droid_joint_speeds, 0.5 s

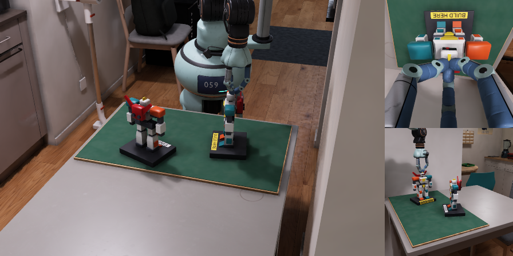R joints -4 19 105 -3 48 -135, 458 27 981, 0 -3 -100, -78 62 -2, 0, tips 0 -8 146, 7 4 146, -7 3 146. Torso joints 275. Base. Camera 1769 -139 1603, -86 2 -50, 3 100 0

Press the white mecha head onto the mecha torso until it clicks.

[0.00, 0.03, 0.01, 0.00, -0.04, 0.00, 1.00, 0.000, 0.000, 0.000, 0.000, 0.000, 0.000, 0.000, 0.000, 0.000, -0.001, 0.000, 0.000, 0.000]
